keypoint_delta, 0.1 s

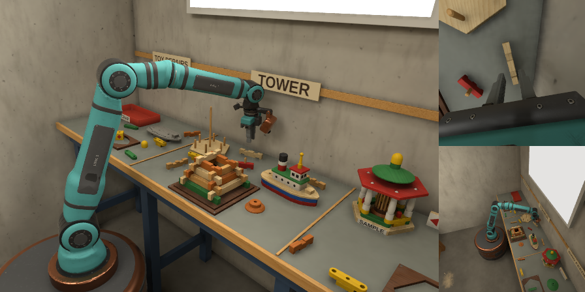R 162 544 1362, 7 99 12, 52 -13 85, 26. Base. Camera 636, 1 40 92, 100 -4 0

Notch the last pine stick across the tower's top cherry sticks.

R501517502500499499500499499
